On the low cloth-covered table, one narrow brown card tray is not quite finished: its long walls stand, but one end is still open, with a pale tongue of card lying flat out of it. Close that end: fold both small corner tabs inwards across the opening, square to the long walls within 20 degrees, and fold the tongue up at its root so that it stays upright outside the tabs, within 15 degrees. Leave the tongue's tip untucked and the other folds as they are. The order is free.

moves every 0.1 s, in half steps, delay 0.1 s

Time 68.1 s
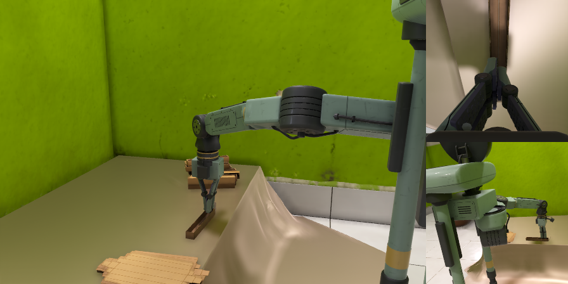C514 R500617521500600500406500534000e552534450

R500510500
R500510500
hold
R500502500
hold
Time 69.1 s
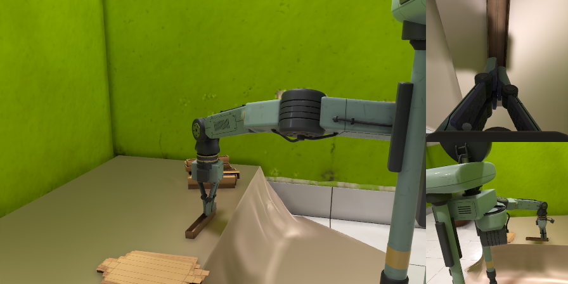C514 R500619521500600500406500534000e552535451

R500508500
hold
hold
R503504499500500500515
R503500499
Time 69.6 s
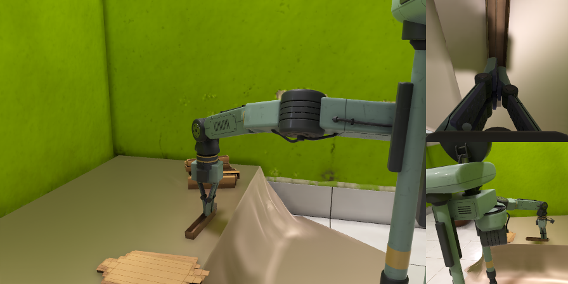C514 R500619522500600500406500534000e552536451

hold
hold
R500506500
R500506500
hold
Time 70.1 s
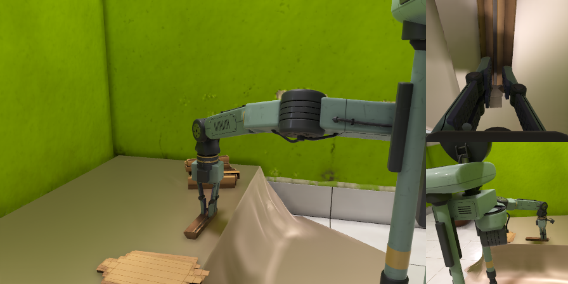C514 R500620521500600500406500534015e552536451

R500502500
hold
hold
hold
hold
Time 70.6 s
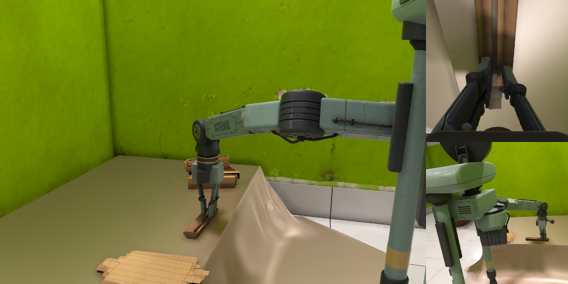C514 R500620521500600500406500534015e552536451

R503502499
R505504498
R505504498
hold
hold
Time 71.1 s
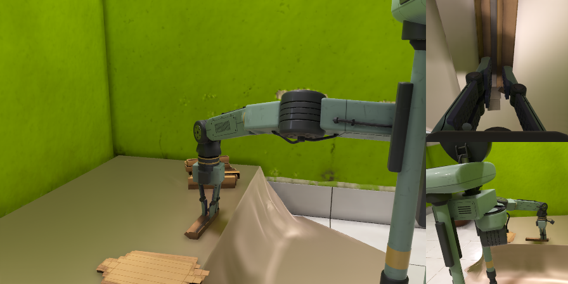C514 R501621521500600500406500534015e552536450

hold
R501502498496500487493
R503502499490500475493
R504504500488500470493
R504502500490500470500
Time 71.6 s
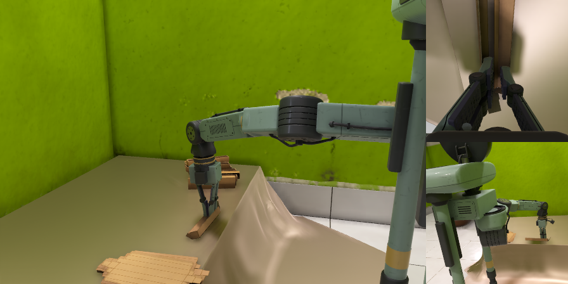C514 R501621521511599496407512533005e552539455

R503502499494500481495
hold
hold
hold
R503502499
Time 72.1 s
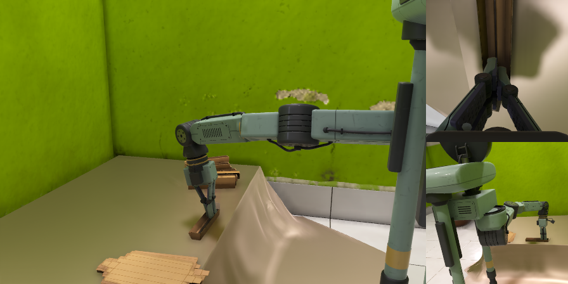C514 R501621521522597492409524533000e553545466

R503506499
R503508499
R504508500
R503506499
hold
